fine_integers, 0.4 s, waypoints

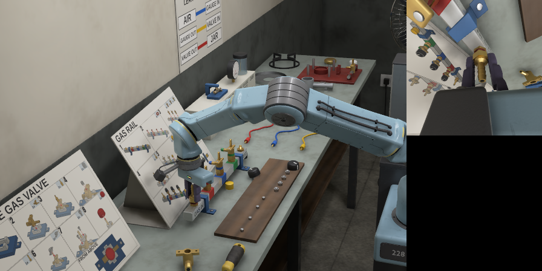R 173 -616 76, 0 -1 -100, 40 92 -1, 22. Base. Camera 1588 69 925, -84 -38 -39, -39 92 -5
17301,-61611,7587,6430,30700,-149,2200,0,0,0

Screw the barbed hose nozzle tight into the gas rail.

16849,-61592,7581,10215,29664,-169,3224,-14,0,1
